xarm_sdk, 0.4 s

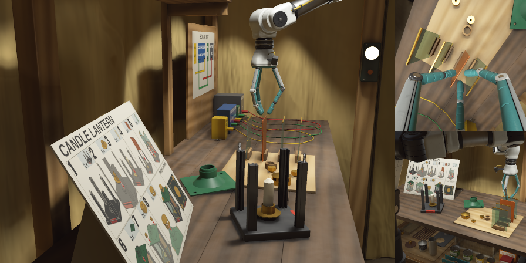R 580 -428 172, -3 0 -100, 100 -6 -3, 20, tips 0 -17 200, 14 8 199, -14 8 199. Camera 513 933 402, 21 -95 -22, -98 -21 0
arm.set_servo_cartesian([579.8, -427.9, 171.6, -178.5, -0.2, 86.7])
arm.set_gripper_position(96)
arm.move_thumb(0.0, -16.7, 199.5)
arm.move_index(13.8, 8.3, 199.3)
arm.move_middle(-13.9, 8.0, 199.4)

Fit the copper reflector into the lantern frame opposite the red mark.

arm.set_servo_cartesian([579.2, -426.7, 140.7, -178.2, 0.1, 86.7])
arm.set_gripper_position(48)
arm.move_thumb(0.0, -11.7, 199.5)
arm.move_index(9.8, 5.3, 199.3)
arm.move_middle(-9.9, 6.0, 199.4)
